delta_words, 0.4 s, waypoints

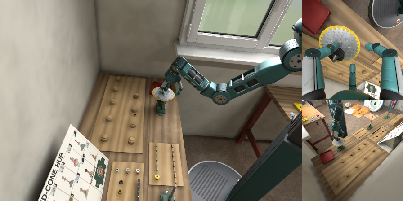R 190 721 921, 0 100 1, 7 1 -100, 77, tips 0 -49 153, 39 23 153, -39 23 152. Base. Camera 914, 7 66 75, 99 -11 0

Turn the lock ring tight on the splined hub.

R right 2 down 1 near 25 tipaway 0 close 5t500506499i499500499m500500500 B500500500
